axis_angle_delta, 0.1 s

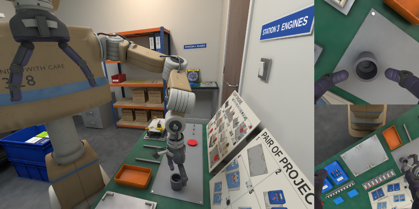R 284 10 1228, 0 0 -100, 0 100 0, 126, tips 0 -74 146, 0 74 147. L 387 280 837, 0 0 -100, -93 37 0, 55, tips 0 36 135, 0 -36 135. Base. Camera 674 -28 1287, -72 60 -34, 66 75 -7

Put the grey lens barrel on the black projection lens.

right position: 0.0 0.0 0.0; rotation: -0.09 -0.99 -0.10 0.1
left position: 0.0 0.0 -1.7; gripper: 5.5; thumb: 0.0 0.0 0.0; index: 0.0 0.0 0.0
base: 0.0 0.0 0.0
